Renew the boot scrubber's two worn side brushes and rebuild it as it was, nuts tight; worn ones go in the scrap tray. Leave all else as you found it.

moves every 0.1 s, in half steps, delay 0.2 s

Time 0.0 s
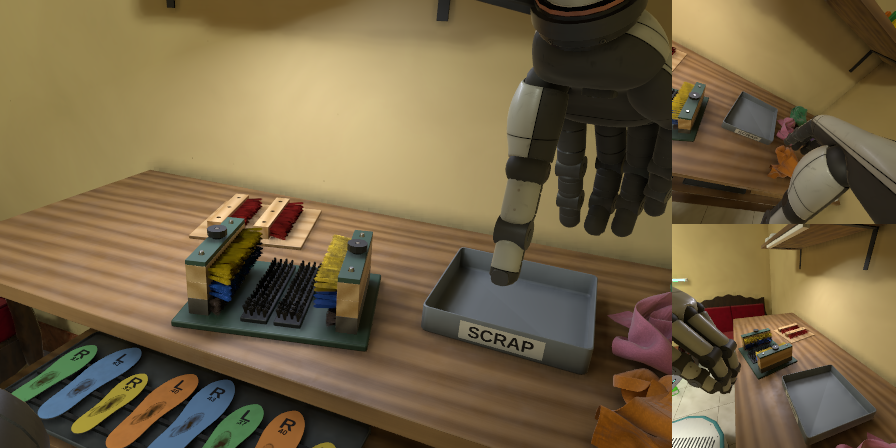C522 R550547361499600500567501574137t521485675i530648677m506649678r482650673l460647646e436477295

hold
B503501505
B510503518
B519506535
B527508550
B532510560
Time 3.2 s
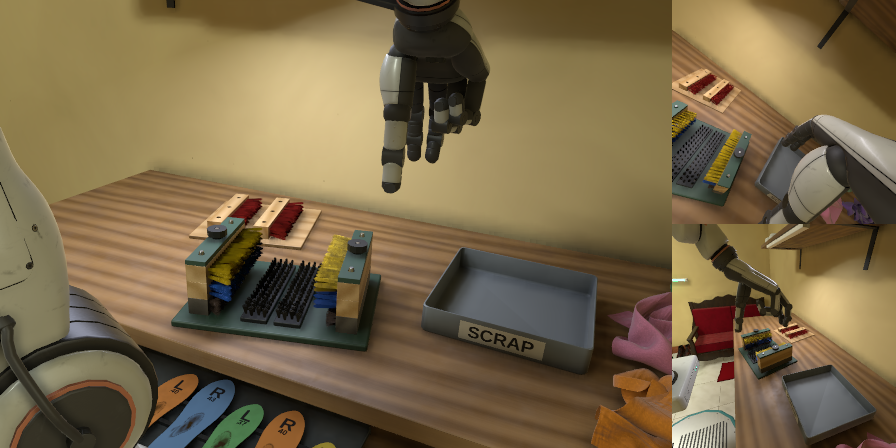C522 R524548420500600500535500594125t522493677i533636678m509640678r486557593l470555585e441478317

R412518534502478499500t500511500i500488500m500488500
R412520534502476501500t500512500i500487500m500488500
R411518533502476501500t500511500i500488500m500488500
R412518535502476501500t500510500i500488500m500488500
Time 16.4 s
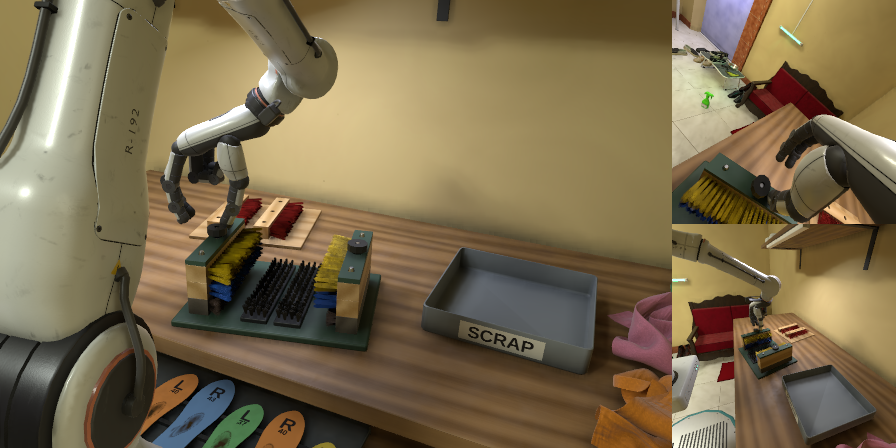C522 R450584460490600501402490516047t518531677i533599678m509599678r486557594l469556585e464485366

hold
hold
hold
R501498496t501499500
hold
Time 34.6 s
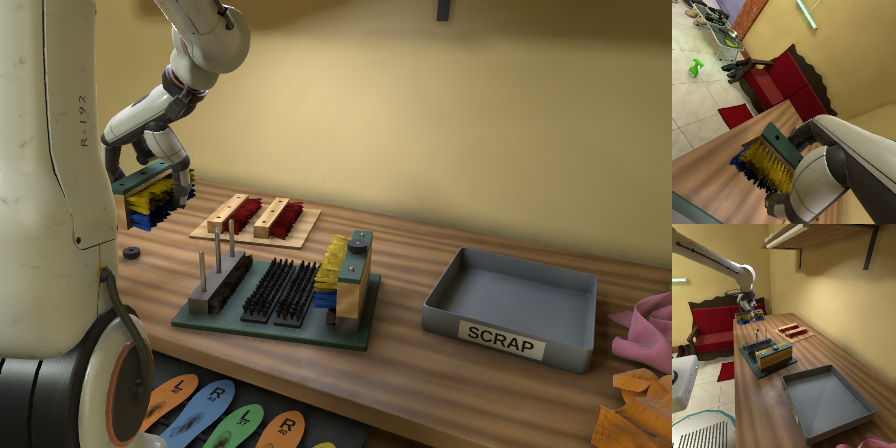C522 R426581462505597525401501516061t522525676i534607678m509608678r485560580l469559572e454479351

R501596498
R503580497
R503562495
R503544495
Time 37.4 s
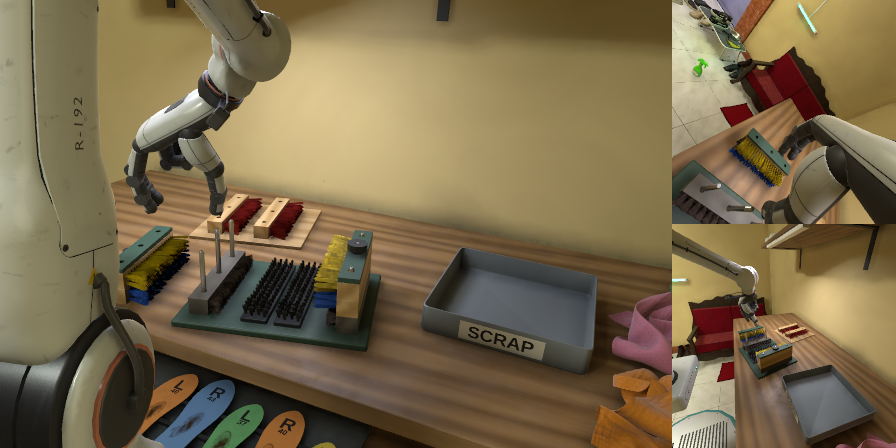C522 R447577454503596526401499516085t522513676i534619678m509619678r486557593l470556584e457477343

R546500485
R525502491
hold
R501500498
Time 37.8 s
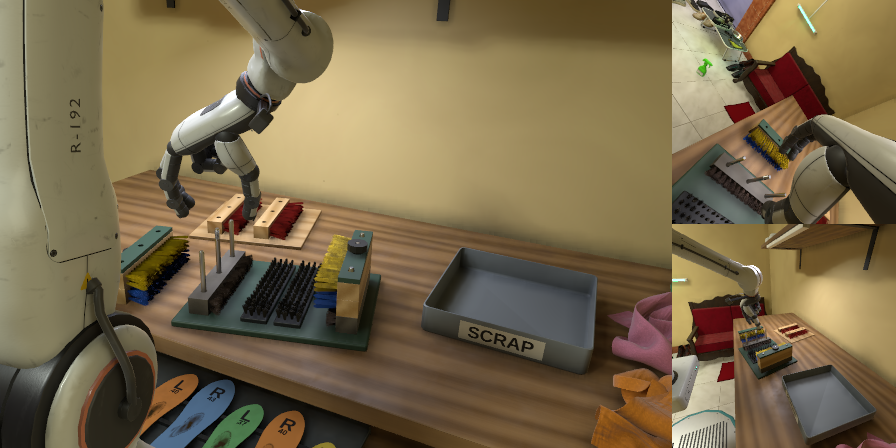C522 R458577451504597526401499516085t522513676i534619678m509619678r486557593l470556584e458477342

hold
R501502498t500504500i500497500m500497500
R501520498t500506500i500495500m500495500
R501542498i500495500
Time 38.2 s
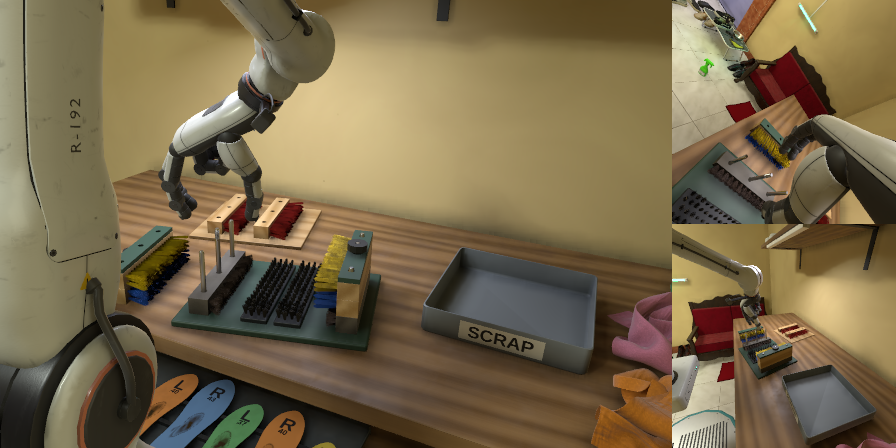C522 R458578451504597525401500516084t522514676i534619678m509619678r486557593l470556584e458477342

R502558499t500505500i500495500m500495500
R502566499t500501500i500499500m500499500
R501570498t500509500i500495500m500496500r500500498l500500498
R501570498t499500500i500499500m500499500r500500501l500500501
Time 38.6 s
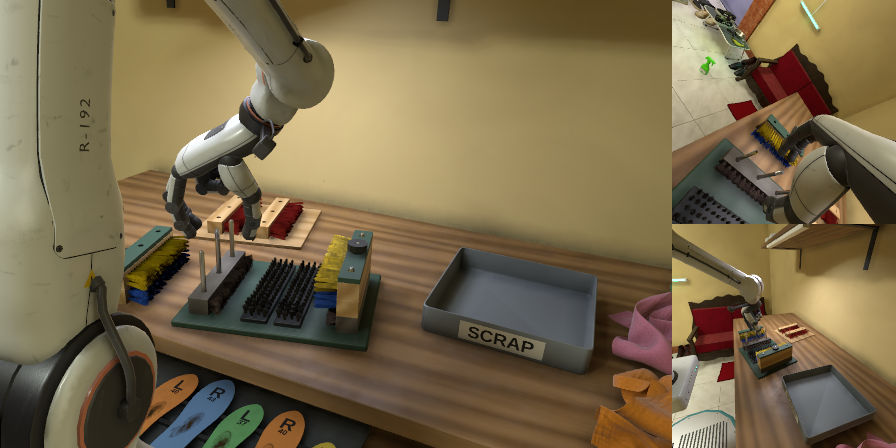C522 R458588451504597525401500516072t522520676i534613678m509613678r486557593l470556584e459478346

R501562498t500509499i500495500m500495499r500500499l500500499
R501552498t500498500i500501500m500499500r500500501l501500501
R501538496i500501500m500500501
R501526496m500502501r500500501
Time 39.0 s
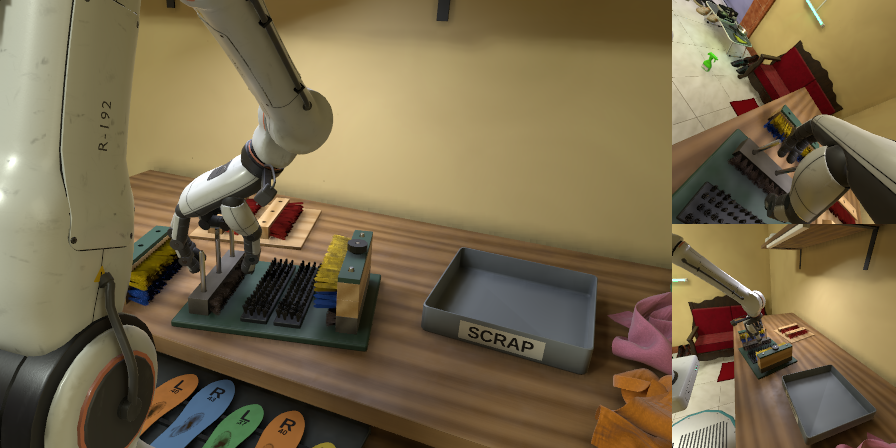C522 R458604451504597525401500516062t522526676i534609678m509609677r486557593l470556584e462480355

R499512498m500501500
hold
hold
R501498498
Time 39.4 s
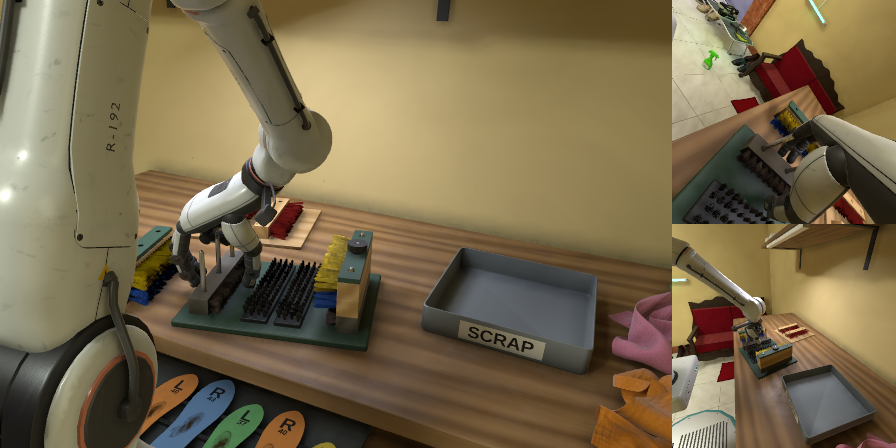C522 R458608451504597525401500516068t521522676i534611678m509611678r486557594l470556584e463481357

Rt500503500i500497500m500497500
Rt500505500i500495500m500495500
Rm500495500
Rt500504500i500495500m500495500
Rt500504500i500495500m500495500
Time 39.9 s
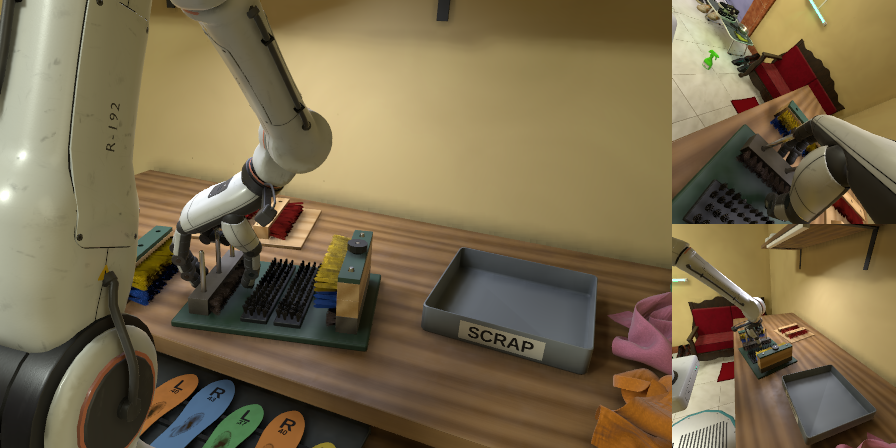C522 R458608451504597525401500516061t522525677i534608678m509607678r486557594l470556584e463481356

Rm500495500
Rt500504500i500496500m500495500
Rt500504500i500496500m500495500
Rt500504500i500496500m500495500
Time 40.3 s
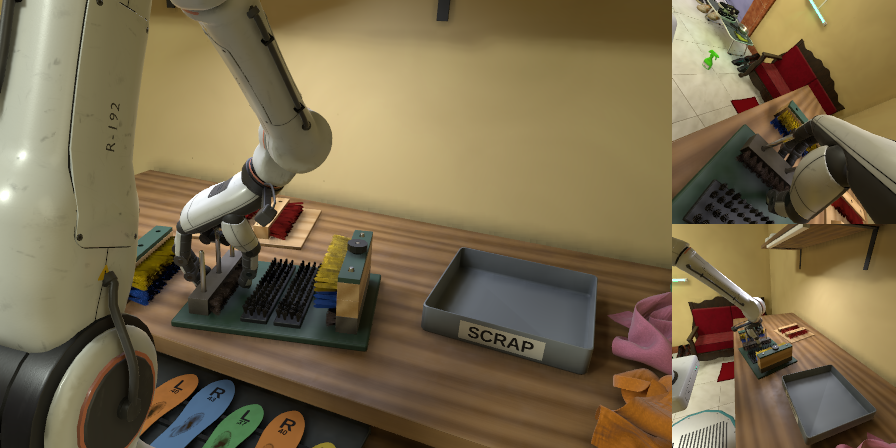C522 R458608451504597525401500516051t522530677i534602678m509601678r486557594l470556584e463481356

Rt499504500i500496500m500501500
Rt499500500i499500500m500499500
Rt500507499i499497500m500496499r500500499l500500499
Rt501514497i499494498m500491497r500500496l500500496
Rt502519496i500491498m500490497l501500496
R502494499r500500496l501501496
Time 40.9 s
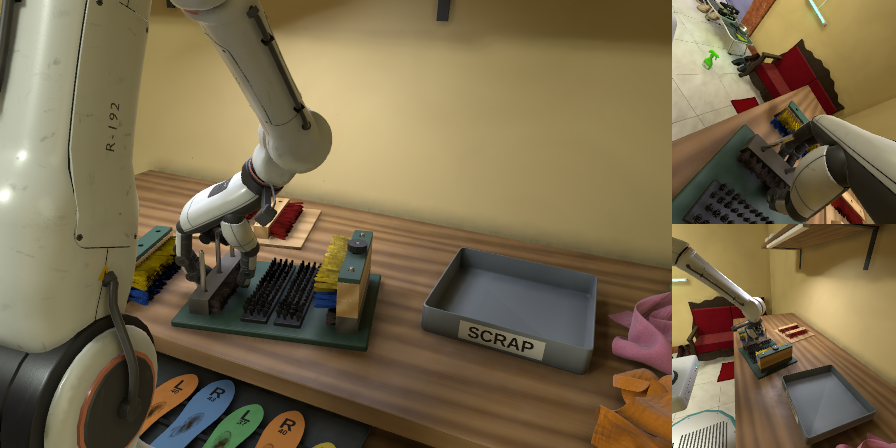C522 R458608451504597525401500516046t521532677i533599678m509599678r486557594l470556584e463481356

R499474498t501518496i499491498m499489497r500500496l501501496
R499452498r500500496
R501432498r500501496l500501497
R501422498m500490497r500501496l500501497
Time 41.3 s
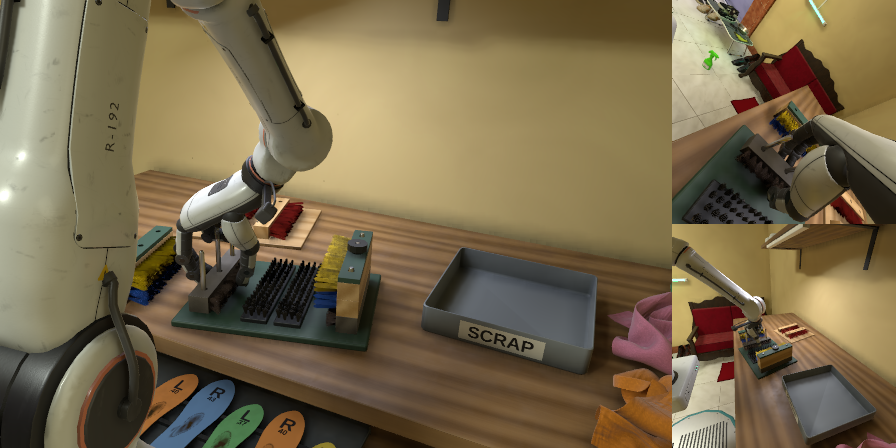C522 R458604451504597525401500516043t522534676i534598678m509598678r486557587l470557578e462480354

R499418498
R502416499r499501496l500501497
R507418496500502500500
R519422495500506500500
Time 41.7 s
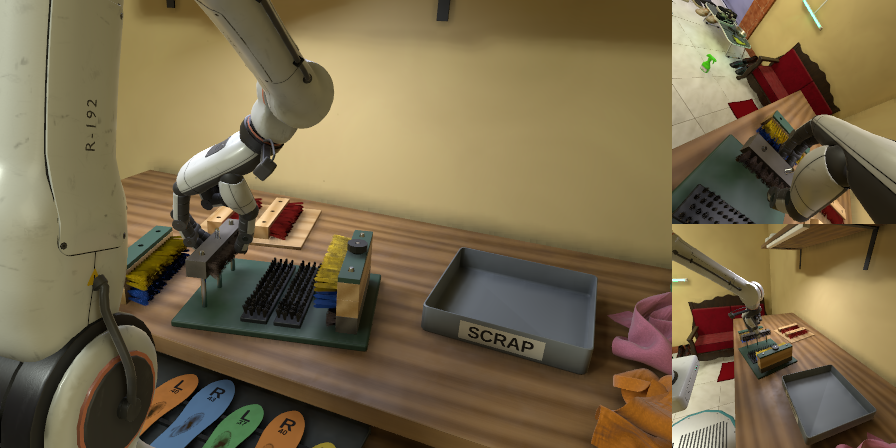C522 R458590451504596526401500516043t522534676i533598678m509598678r486558583l470558575e460478347

R556448491500518500500r500502498l500501499
R589478486498528501500
R605496484498532501500
R605502484500534500500
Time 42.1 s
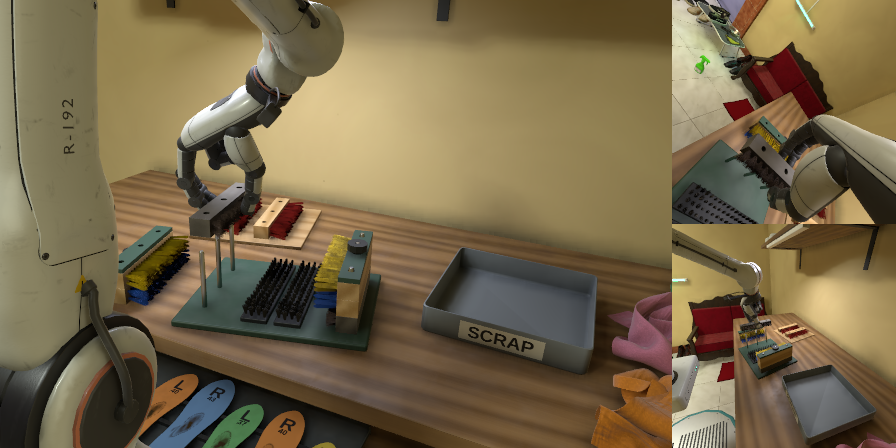C522 R467574449507596525403500526043t522534676i533598678m509598678r486559580l469559573e458477339

R605504482499536498500
R607504481499534498500
R607504483499534498500
R607504483499534498500
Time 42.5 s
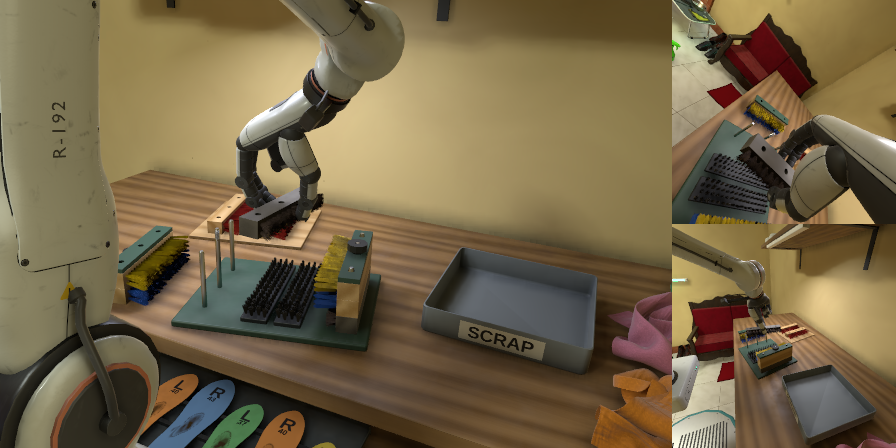C522 R490574446512597522413499549043t522534676i533598678m509598678r486560580l469559572e460477338

R605502484499534498500
R607502483499536496500
R607504483499536496500
R607504483501534496500
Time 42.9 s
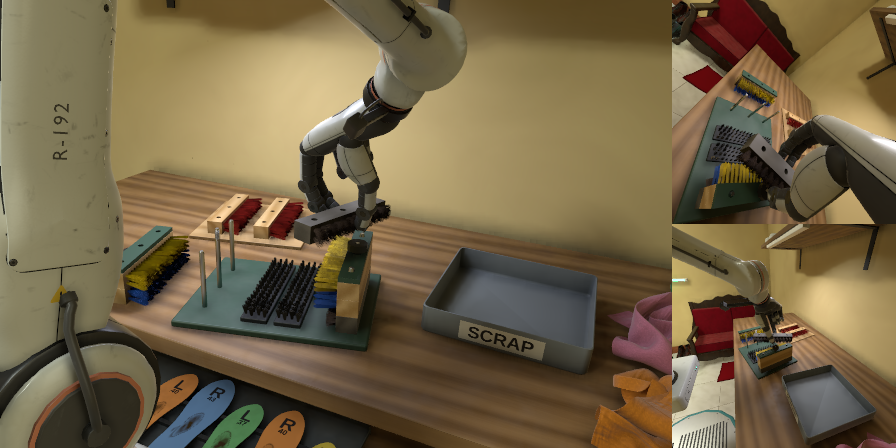C522 R513575442517597518428499570043t522534676i533598678m509598678r486560580l469559572e464477340

R605506484501534498500
R603514484499534498500
R604526486499534496500
R600536485501532496500
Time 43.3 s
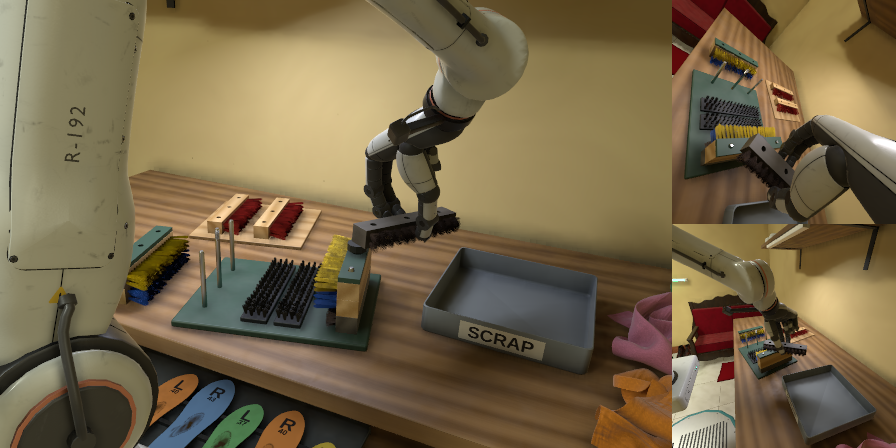C522 R537577438521597513449499586043t522534676i533598678m509598678r486560580l469559572e471479342

R595544484501530498500
R594548487501530498500
R592550487499530496500
R584546487499528496500
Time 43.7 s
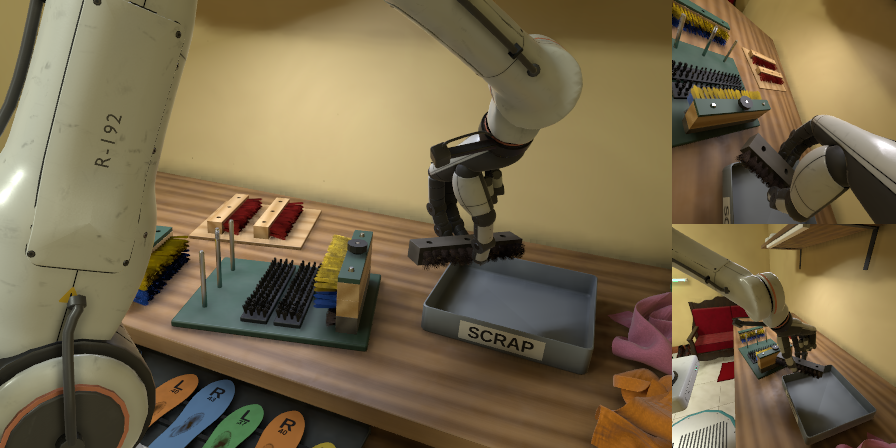C522 R556584435523597508468500595043t522534676i533598678m509598678r486560580l469559572e478481346

R566536490501522496500
R549526491501516496500
R524510496501508496500
R506504498
